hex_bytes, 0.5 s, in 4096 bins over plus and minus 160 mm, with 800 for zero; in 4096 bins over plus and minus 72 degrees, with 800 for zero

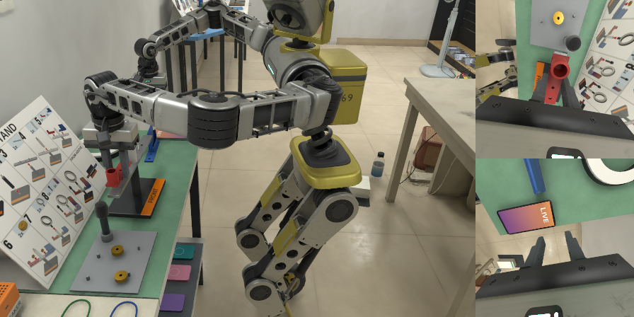R -296 576 1295, 0 100 0, -100 0 -1, 40. L -277 513 782, 0 100 1, -100 0 8, 27. Base. Camera 1472, 1 52 86, 100 -1 0

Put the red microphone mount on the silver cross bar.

800800800800800800A3480780B894800800800FFC800800800
